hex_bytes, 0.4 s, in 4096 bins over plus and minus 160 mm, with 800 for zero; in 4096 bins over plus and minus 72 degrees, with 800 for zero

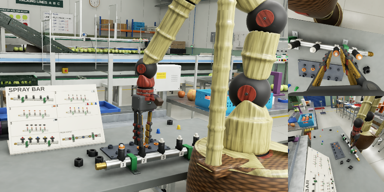R 12 373 1096, 0 100 0, -75 0 -66, 32. Base. Camera 1337, 1 18 98, 100 -4 0

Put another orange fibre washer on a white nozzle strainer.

79C7B46AA800800800C2C800800800
